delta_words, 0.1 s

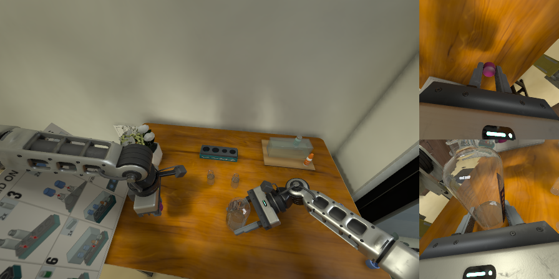R 77 542 193, -88 42 -23, -26 0 97, 59. L -152 482 210, 0 100 0, 15 0 -99, 27. Base. Camera 567, 0 70 71, 100 0 0

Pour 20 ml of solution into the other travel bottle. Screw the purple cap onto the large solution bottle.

R right 0 close 10 L right 43 up 28 near 3 ccw 26 close 27 B500500500
